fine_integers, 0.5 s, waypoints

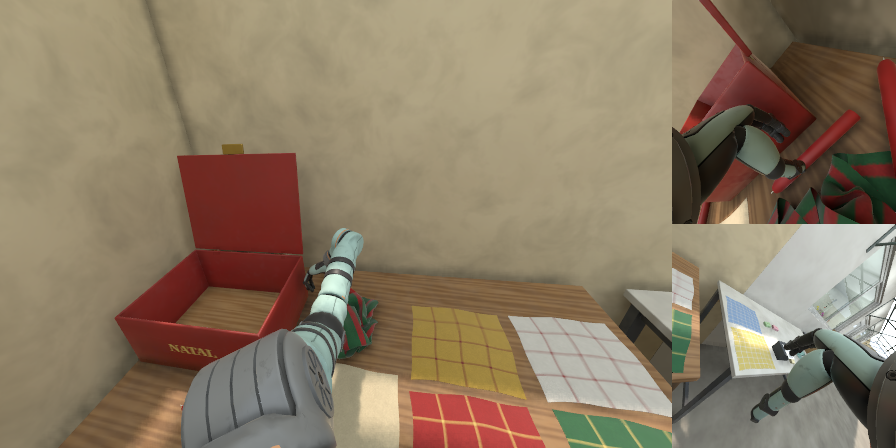R 560 -230 1108, 29 6 -96, 94 19 30, 81, tips 13 -10 103, 18 89 104, 3 90 105. L 229 748 882, 0 -1 -100, 85 -53 0, 39, tips 13 -14 105, 18 -65 106, 4 -65 105. Base. Head 69 26. Camera 65 87 1455, 29 84 -46, 93 -36 -7
56010,-22995,110766,18541,22695,3405,8060,1269,-1047,10326,1778,8916,10421,341,8973,10523,22930,74829,88236,27445,15222,-73,3901,1294,-1359,10458,1767,-6508,10568,370,-6530,10505,0,0,0,11993,4496

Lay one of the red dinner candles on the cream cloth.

56023,-23010,110759,18542,22691,3399,8060,1258,-1031,10331,1784,8895,10429,337,8961,10529,21989,75363,83271,27277,15566,-67,3958,1313,-1351,10462,1787,-6506,10579,378,-6555,10499,11,21,2,11991,4496
